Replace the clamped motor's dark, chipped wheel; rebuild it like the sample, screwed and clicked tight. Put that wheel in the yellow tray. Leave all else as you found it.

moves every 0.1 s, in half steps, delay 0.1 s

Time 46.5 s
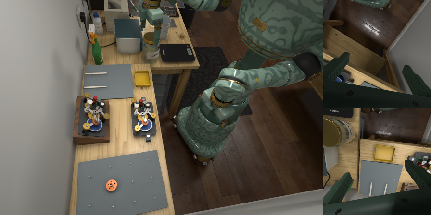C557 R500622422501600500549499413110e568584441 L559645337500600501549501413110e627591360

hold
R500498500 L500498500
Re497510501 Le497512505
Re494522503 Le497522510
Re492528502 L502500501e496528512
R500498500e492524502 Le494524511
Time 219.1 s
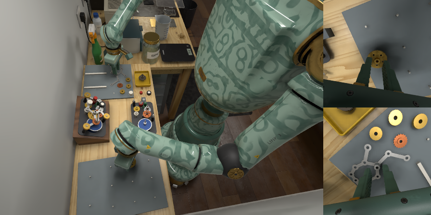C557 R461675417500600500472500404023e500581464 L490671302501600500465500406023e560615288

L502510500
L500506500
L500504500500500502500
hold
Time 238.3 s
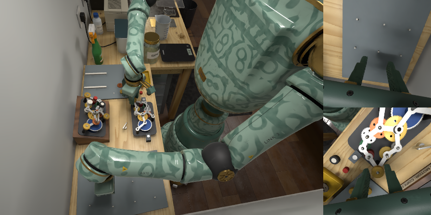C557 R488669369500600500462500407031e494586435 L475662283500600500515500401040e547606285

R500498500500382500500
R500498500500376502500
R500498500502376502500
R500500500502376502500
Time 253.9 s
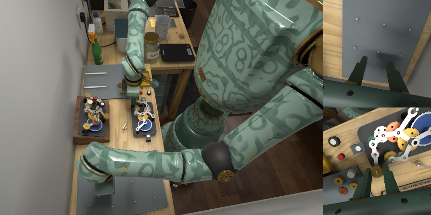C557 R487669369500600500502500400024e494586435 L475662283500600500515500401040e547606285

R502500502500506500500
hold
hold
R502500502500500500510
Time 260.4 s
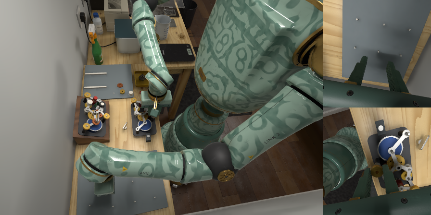C557 R509664351500600500401500488024e493581415 L475662283500600500515500401040e547606285

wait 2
R500506502
R502514502
R502518502
R502516500
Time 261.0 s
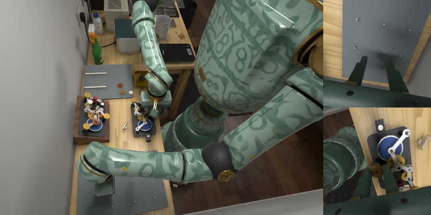C557 R509665351500600500401500488024e494582415 L475662283500600500515500401040e547606285

R500512500
R500508500500508500500
R502504500500550500500
R502502500498596500500
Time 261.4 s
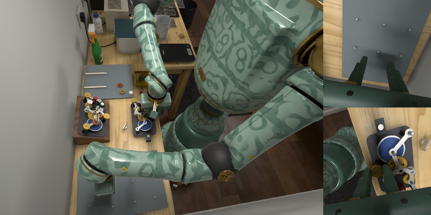C557 R509668351500600500401500488024e495583415 L475662283500600500515500401040e547606285

R502502500498620498500
R502502500498624498500
R502502500498626498500
R502502500498626498500
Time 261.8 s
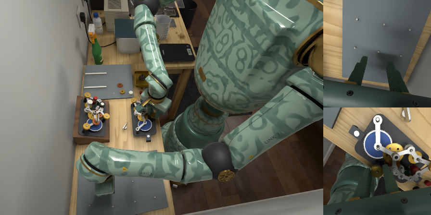C557 R509668351500600500415500552024e495585416 L475662283500600500515500401040e547606285

R502502500498626498500
R500502498498626498500
R500502498498628498500
R500500498498626498500
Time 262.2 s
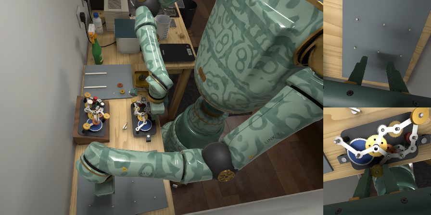C557 R510668351500600500499500600024e496586416 L475662283500600500515500401040e547606285

R500500498498626498500
R500500498498626500500
R500500498498626500500
R498500498496626499500
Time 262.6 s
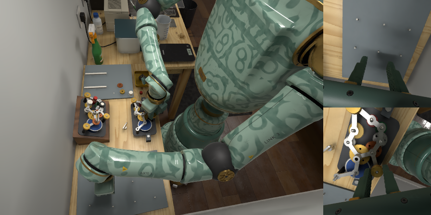C557 R510668351500600501570500571024e497588417 L475662283500600500515500401040e547606285

R498500500496626499500
R498500500498626500500e503504503
R498500500498624498500
R498500500498624498500
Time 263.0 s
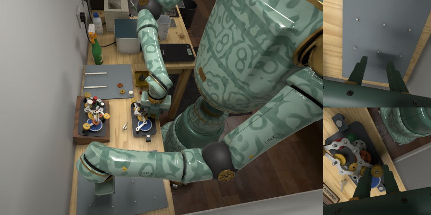C557 R510668351500600500598500478024e498590418 L475662283500600500515500401040e547606285

R498500500498624498500
R498500500498626500500
R498500500498626500500
R498500500498618500500
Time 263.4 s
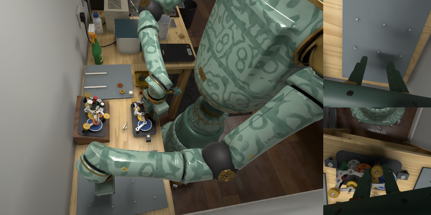C557 R509668351500600501544501410024e499592418 L475662283500600500515500401040e547606285

R498500500496576499500
R498500500498530500500
hold
hold
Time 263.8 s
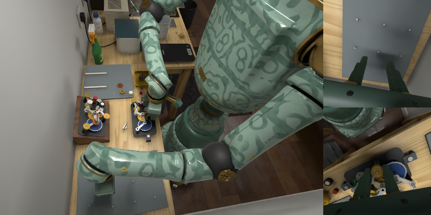C557 R510668351500600501489501401024e500593419 L475662283500600500515500401040e547606285

R498500500498498500510
R498500500498488500507
R498500500500448502500
R500498500502404502500
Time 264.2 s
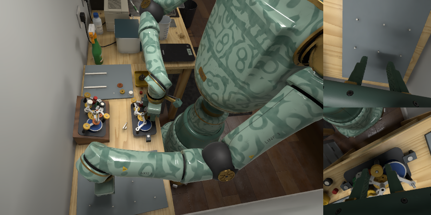C557 R509668351501600500491500400031e500593419 L475662283500600500515500401040e547606285

R502498498502380502500
R502500498500376500500
R502500500500376500500
R500498502502376502500
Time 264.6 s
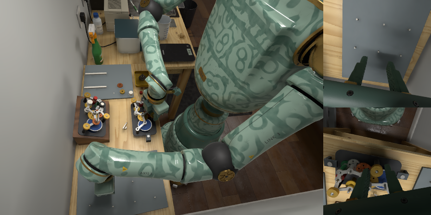C557 R509668350500600500563500423031e499592418 L475662283500600500515500401040e547606285

R502498500502376502500
R502498500500376500500
R502500500500376500500
R500500502502376502500
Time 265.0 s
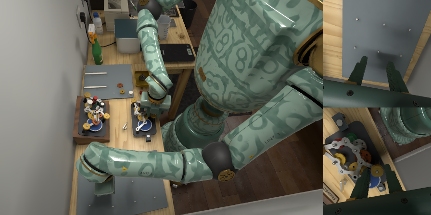C557 R509668351500600500600500501031e498590418 L475662283500600500515500401040e547606285

R500500500502374502500
R502498500500376502500
R502498500500376502500
R500498500500376502500
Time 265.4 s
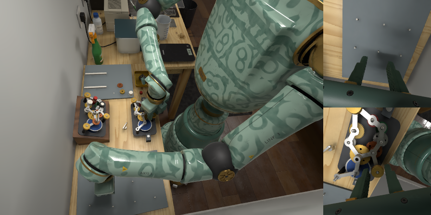C557 R509668351500600500562500579031e497588417 L475662283500600500515500401040e547606285

R500500500502374502500
R502500500502376502500
R502498500502376500500
R502498500500376500500
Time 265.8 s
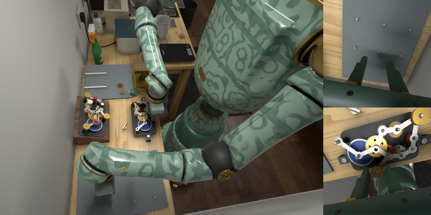C557 R509668351500600500477500597031e496586416 L475662283500600500515500401040e547606285

R502500500500376502500
R502500500500376502500
R502498500502376502500
R500498500502384500500
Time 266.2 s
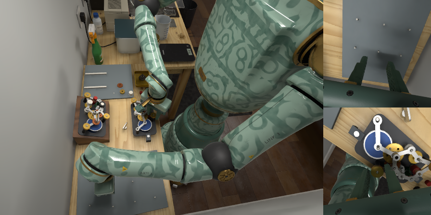C557 R510668351500600500410500543031e495585416 L475662283500600500515500401040e547606285

R500498500500424500500
R500500500500478500482
R500500502500544500500
R502500500498594500500
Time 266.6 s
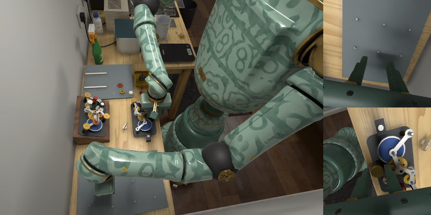C557 R509668351500600500400500490024e495584415 L475662283500600500515500401040e547606285

R502500500498620498500
R502500500498624498500
R502500500498624498500
R502500500498626498500
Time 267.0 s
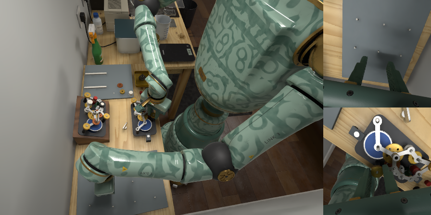C557 R509668351500600500421500562023e496585416 L475662283500600500515500401040e547606285

R502500500498626498500
R502500500498624498500e502504502
R502500498498624498500
R502500498498626498500
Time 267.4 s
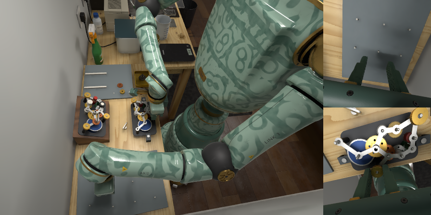C557 R509668351500600501499499600023e496586416 L475662283500600500515500401040e547606285

R502500498497626497500
R502500498496624499500
R502500498498624500500
R502500498498626500500
